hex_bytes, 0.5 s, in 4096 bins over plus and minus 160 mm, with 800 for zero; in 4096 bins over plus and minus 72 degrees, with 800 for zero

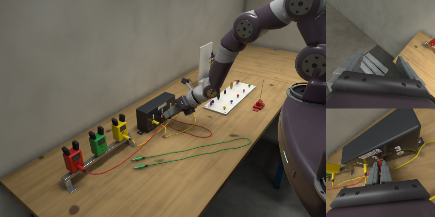R 10 569 956, -73 65 21, 56 39 73, 10. L 30 390 158, -85 53 1, 1 0 100, 94. Base. Camera 622, -1 49 87, 100 2 0

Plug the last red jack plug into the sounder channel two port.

8557FF83A800800800FEE7FE7FC7FB8008008000007FC801801
